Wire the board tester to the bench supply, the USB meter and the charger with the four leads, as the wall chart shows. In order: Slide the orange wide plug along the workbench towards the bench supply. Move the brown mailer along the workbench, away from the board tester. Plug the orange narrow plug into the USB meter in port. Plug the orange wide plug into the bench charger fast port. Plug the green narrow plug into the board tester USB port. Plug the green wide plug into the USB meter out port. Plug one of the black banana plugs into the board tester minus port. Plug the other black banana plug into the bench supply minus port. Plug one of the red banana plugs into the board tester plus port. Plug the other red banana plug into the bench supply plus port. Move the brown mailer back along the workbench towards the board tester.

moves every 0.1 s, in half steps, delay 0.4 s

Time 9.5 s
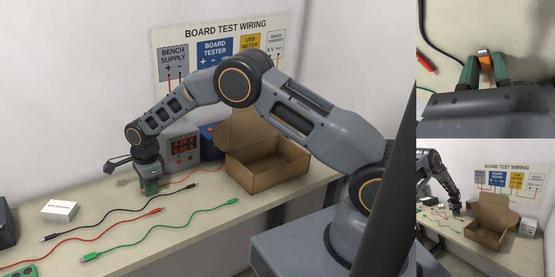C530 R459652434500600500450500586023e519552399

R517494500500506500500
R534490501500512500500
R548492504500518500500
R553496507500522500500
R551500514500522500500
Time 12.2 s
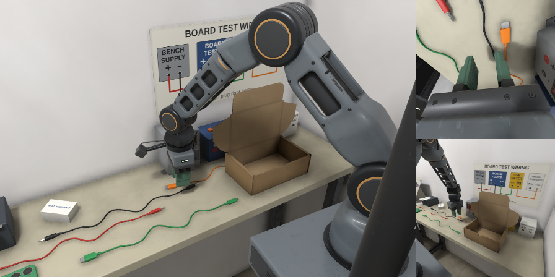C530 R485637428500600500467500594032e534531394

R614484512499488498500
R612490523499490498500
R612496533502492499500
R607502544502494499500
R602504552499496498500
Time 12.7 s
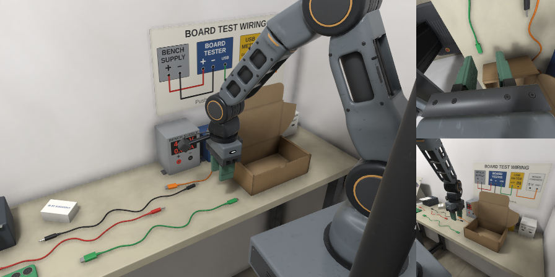C530 R514629424499600500456500590035e553516386

R596506553
R588508549501498497500
R568506536
R543504524502498499500
R521502513
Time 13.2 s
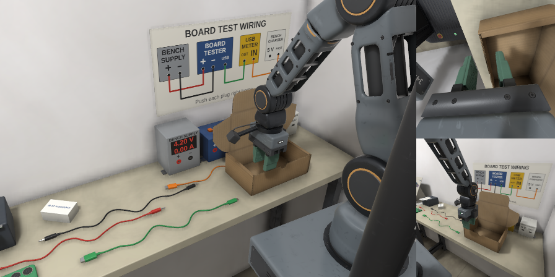C530 R543628435499600499451500587035e567512387

hold
hold
R501500502
R501504502500500500495
R503522501
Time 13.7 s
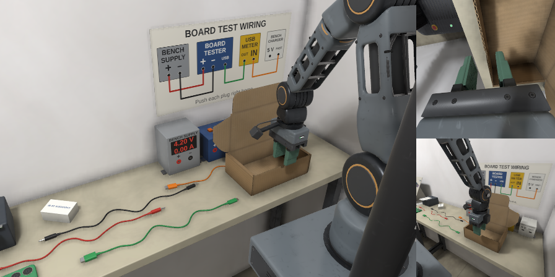C530 R556629441499600500449500586035e571513391

R503544501499500498495
R502552503499500498495
R501548502500500500495
R502542499
R502536499503500501495
R500520500502500499495
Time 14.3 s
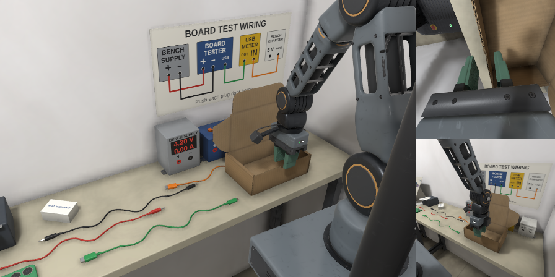C530 R556634441500600500449500586030e570515395

R500506500500500500500
hold
R500500500500500500495
hold
R500500500500500500495
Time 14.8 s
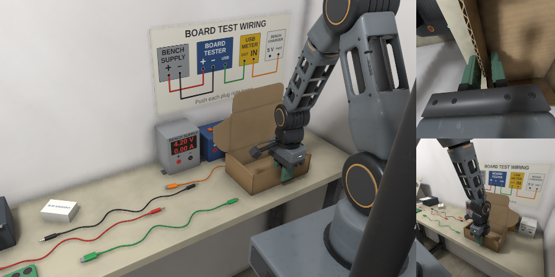C530 R556645442500600500449500586020e568520403

hold
R500500500500500500497
hold
R500500500500500500497
hold
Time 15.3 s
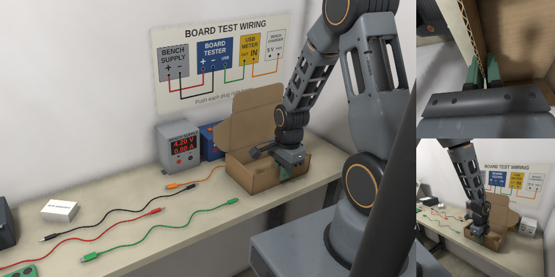C530 R556645442500600500449500586010e568520404

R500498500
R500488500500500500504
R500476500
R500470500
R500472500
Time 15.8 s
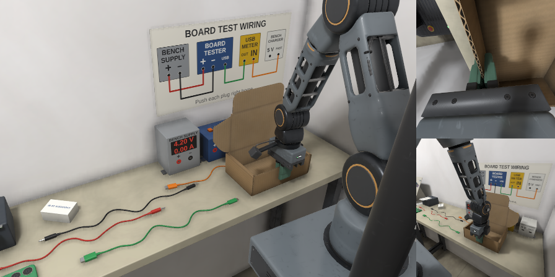C530 R556645442500600500449500586003e568520404

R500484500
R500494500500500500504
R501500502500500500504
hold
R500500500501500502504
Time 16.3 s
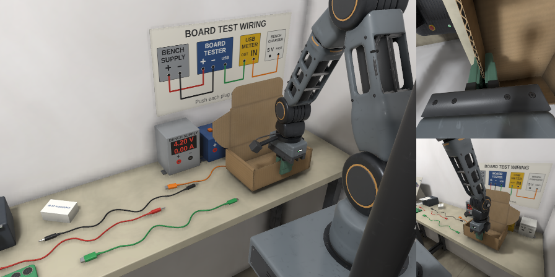C530 R556640442500600500449500586005e569517399

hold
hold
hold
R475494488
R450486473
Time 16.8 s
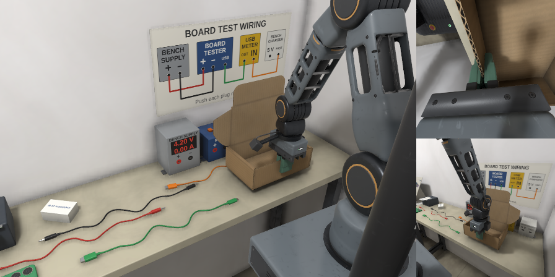C530 R556639442500600500449500586003e569517399

R434484463
R427486460
R422488459
R418490457
R415494456
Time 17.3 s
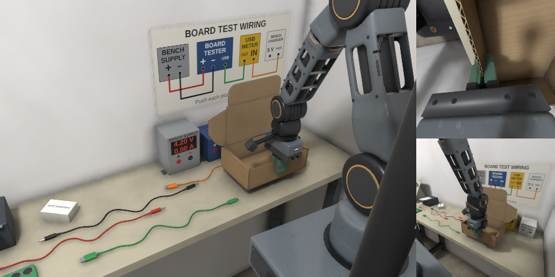C530 R551637439500600500449500586003e567516396

R412498456
R412500456
R411500454
R410500452
R411500454498498501500
